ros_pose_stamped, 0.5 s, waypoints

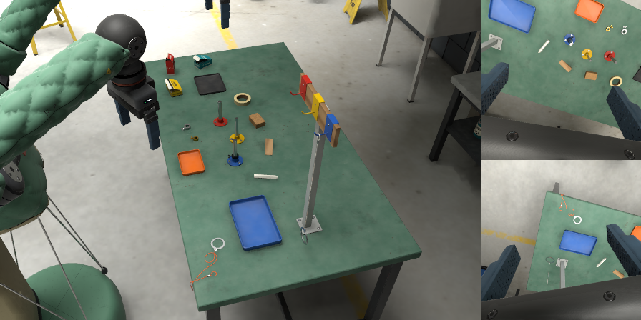R 439 -482 652, 0 0 -100, -33 94 0, 97. L 765 -95 667, 0 0 -100, 0 100 0, 110. Camera 338 -1239 1274, 29 66 -69, 92 -40 -1
right_pose: {position: {x: 0.4391, y: -0.4821, z: 0.6520}, orientation: {x: -0.168, y: 0.986, z: -0.001, w: 0.000}}
right_gripper: {position: 0.0970}
left_pose: {position: {x: 0.7655, y: -0.0954, z: 0.6666}, orientation: {x: 0.000, y: -1.000, z: -0.002, w: 0.001}}
left_gripper: {position: 0.1100}

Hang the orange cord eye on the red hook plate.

right_pose: {position: {x: 0.4558, y: -0.4794, z: 0.5714}, orientation: {x: -0.356, y: 0.934, z: 0.000, w: -0.001}}
right_gripper: {position: 0.0900}
left_pose: {position: {x: 0.7650, y: -0.0939, z: 0.6672}, orientation: {x: 0.000, y: -1.000, z: -0.001, w: 0.000}}
